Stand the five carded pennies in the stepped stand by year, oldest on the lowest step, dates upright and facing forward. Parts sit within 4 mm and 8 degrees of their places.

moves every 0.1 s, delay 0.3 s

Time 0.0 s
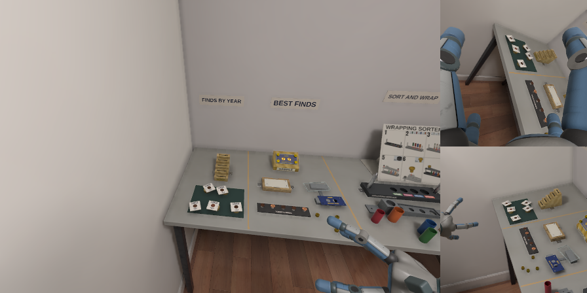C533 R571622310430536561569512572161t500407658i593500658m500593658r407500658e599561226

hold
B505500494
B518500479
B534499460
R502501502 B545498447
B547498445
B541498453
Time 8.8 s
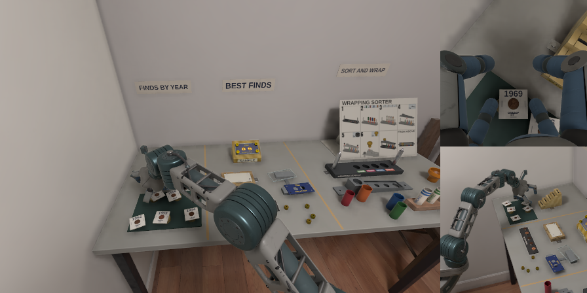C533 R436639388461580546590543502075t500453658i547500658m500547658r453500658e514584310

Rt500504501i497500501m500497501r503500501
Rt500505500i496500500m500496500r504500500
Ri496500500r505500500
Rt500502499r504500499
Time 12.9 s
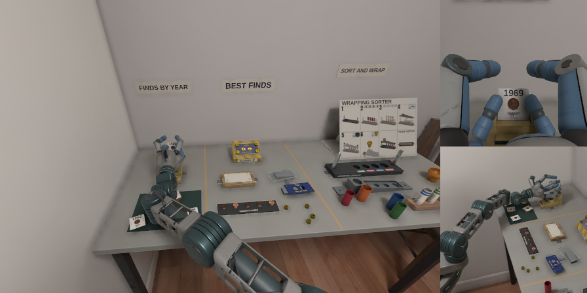C533 R448619432491485598569570517055t500463657i537500657m500537657r463500657e495614317

R501501493r503500499
R501502494m500497499
R500504497
R500504499
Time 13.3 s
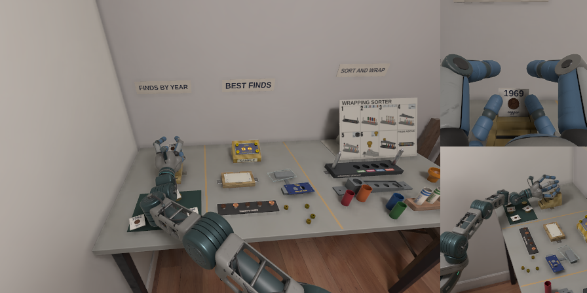C533 R448619429491484598569570518056t500463657i538500657m500537657r463500657e495613316

hold
hold
hold
Rt500496500i504500500m500501499r499500499
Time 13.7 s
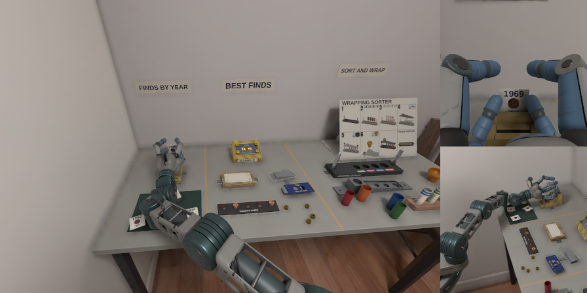C533 R448620428491484598569570518056t500463657i538500657m500537657r463500657e496614315

Rm500502499r498500499
Rm500503499r498500500
Rm500503500r498500500
R500499495500499499500t500497500i503500500m500505501r495500501
R500498488499499499500
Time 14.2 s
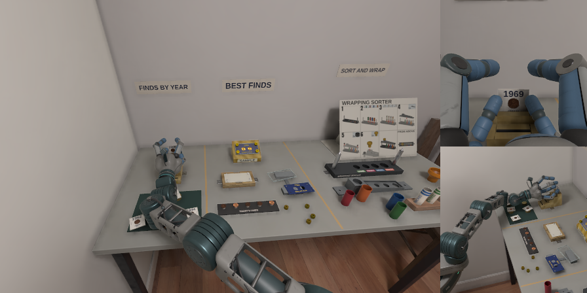C533 R448620428491484598569570517059t500460657i540500657m500538657r462500657e495614315

R500498479495498499500
R497499471491497498500
R494500464487496497500
R491502458484495496500
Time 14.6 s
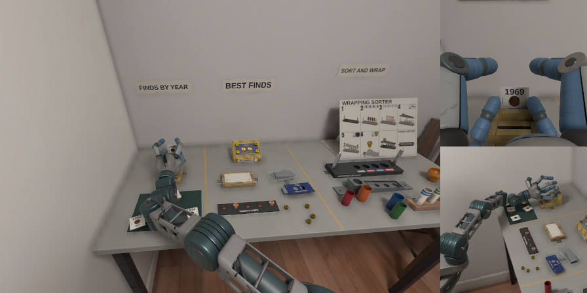C533 R448620426490485598570569518067t500457657i543500657m500542657r458500657e497612314

R489504455482495495500
R488505454482494495500
R486507454482494495500
R487508454482494495500
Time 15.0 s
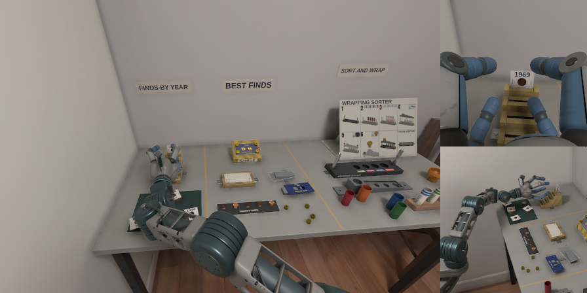C533 R446621411484502599572569510068t500456657i544500657m500543657r457500658e503599305

R486508454481494495500
R486509454481494495500
R485510454481494495500
R485512455482494495500
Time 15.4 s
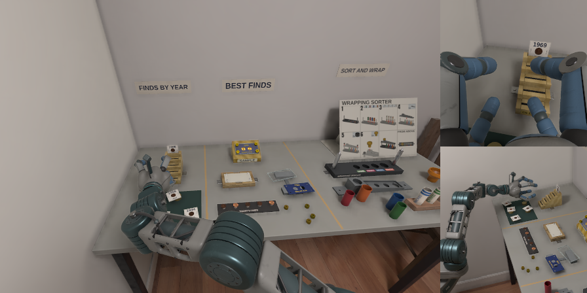C533 R440625392477528593576565500069t500456657i544500657m500543657r456500658e508587295

R485512459483495496500
R487512463484495496500
R490511470487496497500
R493510477491497498500
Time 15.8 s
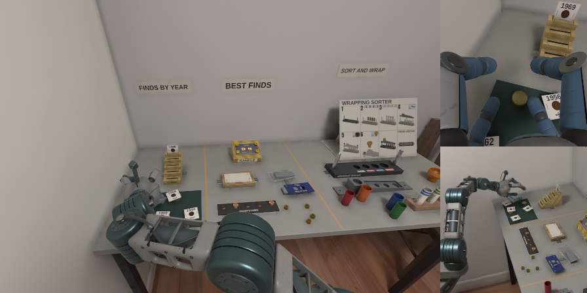C533 R434630373472552581581558490069t500456657i544500657m500543657r456500658e511580289

R494508485495498498500
R497504494
R500501500499500500500
R501500501
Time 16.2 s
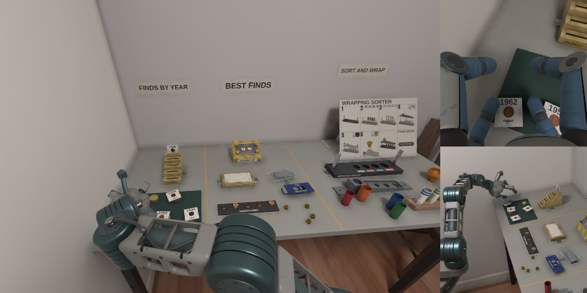C533 R430635359470567568584552485069t500456657i544500657m500543657r456500658e511578287

hold
R500501500
R500506500
R500512500
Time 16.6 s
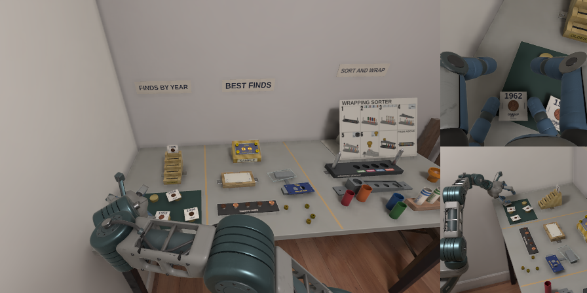C533 R429636357470569566584551485069t500456657i544500657m500543657r456500658e510578287

R500513500
R500509500t500505500i495500500m500495500r505500500
R500504500
R500502500t500505500i495500500m500495500r505500500
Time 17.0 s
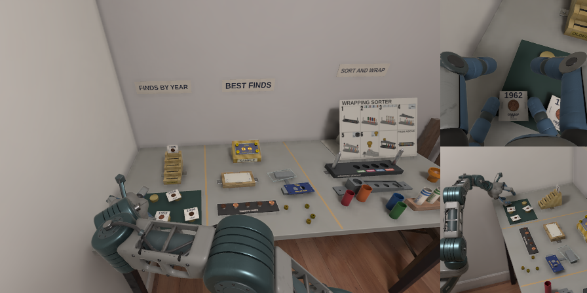C533 R429639357470569566584551485069t500456657i544500657m500543657r456500658e510579287

Rt500505500i495500500m500495500r505500500
R501502500t500503499i496500499m500494498r506500498
Rt500506498i491500498m500489497r511500497
Rt500508497i488500496m500484495r516500495
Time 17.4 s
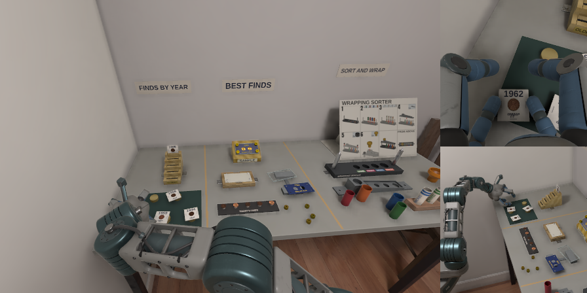C533 R429641358470569566584551485061t500461657i539500657m500541658r459500658e510580288

hold
R500500500t500504499
R500494500501501500500t500494503i508500503m500499501r501500501
R500487501502501501500r502500501
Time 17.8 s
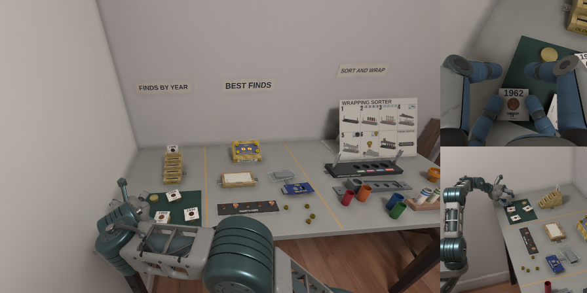C533 R429641358470569566584551485051t500467656i531500656m500537657r463500657e510580288

R502478506506502502500
R505473513510503502500
R508473523513504503500
R512475532515505504500m500498500
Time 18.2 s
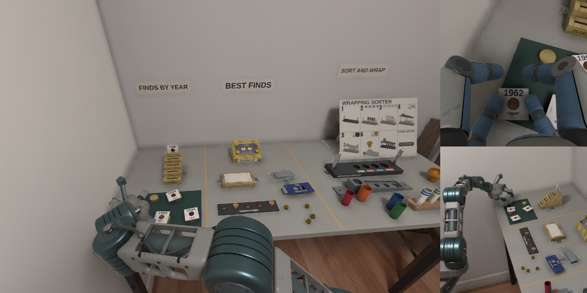C533 R429639358471568567584552484051t500466657i532500656m500536657r463500658e510579287

R515479539516506504500r502500499
R514484542516506504500
R513488544517506504500m500497499
R514491544517506505500
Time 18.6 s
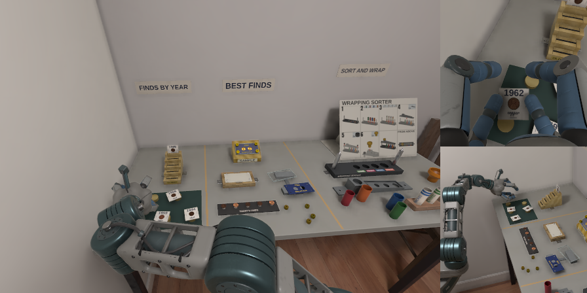C533 R433627367472554579581558489054t500464658i535500657m500537658r463500658e511579287

R514494544517505505500
R514496545517505504500m500497499r503500499
R514498546517506504500
R512500545517506504500m500497499
